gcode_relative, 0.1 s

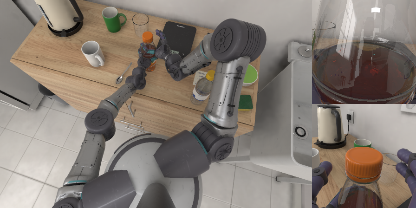R 431 -216 202, 98 18 0, 18 -97 16, 61, tips 0 -37 96, 8 36 97, -8 36 97. L 462 -227 108, 69 -73 0, -73 -69 0, 48, tips 0 29 95, 8 -27 96, -8 -32 99. Camera 30 -27 678, 32 -17 -93, -47 -88 0

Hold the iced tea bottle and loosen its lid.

T1 G91 G1 X9.2 Y2.6 Z0.9 A0.0 B0.0 C0.0 S46.9
T1 M100 (thumb) 0.0 7.6 0.0
T1 M100 (index) 0.0 -4.1 0.0
T1 M100 (middle) 0.0 -3.0 0.0
T2 G91 G1 X0.0 Y0.0 Z0.0 A0.0 B0.0 C0.0 S32.9
